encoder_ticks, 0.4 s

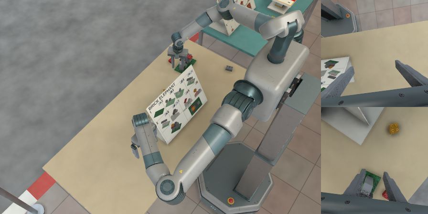R joints 80 20 -117 72 -90 58 -60, 669 -146 101, 0 0 -100, 91 41 0, 54. L joints -5 77 -4 124 74 -90 34, 395 495 260, 0 0 -100, 1 100 0, 128. Torso joints 916. Base. Camera -126 924 1658, 37 -40 -84, -78 -63 -4
2955,2276,713,2866,1021,2705,1369,54,1994,2922,2003,3463,2889,1023,2434,128,916,0,0,2048

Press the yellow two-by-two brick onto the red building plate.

2903,2116,725,2765,1007,2714,1268,54,1993,2923,2003,3464,2889,1023,2435,128,916,0,0,2048
